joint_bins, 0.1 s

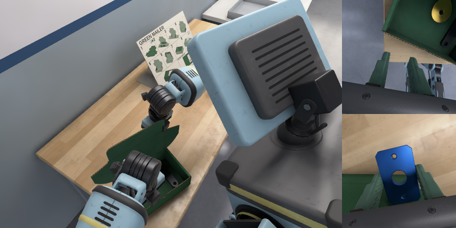R joints 117 4 -87 87 79 -91 82, 508 56 151, 21 1 -98, 0 -100 -1, 54. L joints 138 68 -99 141 101 -90 72, 337 267 180, 6 0 -100, -1 -100 0, 30. Torso joints 412. Base. Camera 125 394 834, 44 -50 -75, -75 -66 0

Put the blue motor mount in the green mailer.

128 128 128 128 128 128 128 101 128 128 128 128 128 128 128 70 128 127 130 128
